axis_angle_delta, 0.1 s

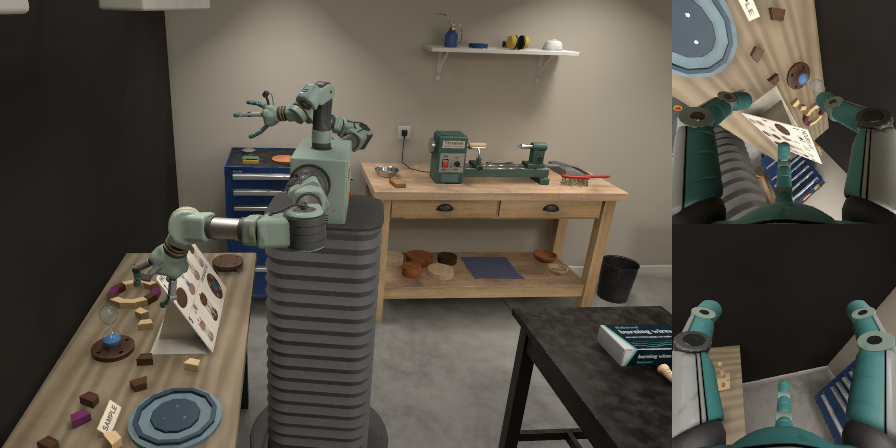R 385 -513 587, 96 -19 -19, -24 -92 -29, 142, tips 0 -82 147, 71 41 147, -71 41 147. L 387 497 337, 46 -25 -85, 88 28 39, 81, tips 0 49 147, 42 -24 146, -42 -24 146. Base. Camera -138 1693 1014, 6 -93 -37, -100 -8 4

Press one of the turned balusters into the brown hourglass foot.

right position: 0.0 0.1 0.1; rotation: -0.11 -0.99 0.11 0.1
left position: 0.0 0.1 -0.1; rotation: -0.20 -0.52 -0.83 0.1; gripper: 8.2; index: 0.0 0.1 0.0; middle: -0.1 0.0 0.0
base: -0.1 -0.3 -1.0
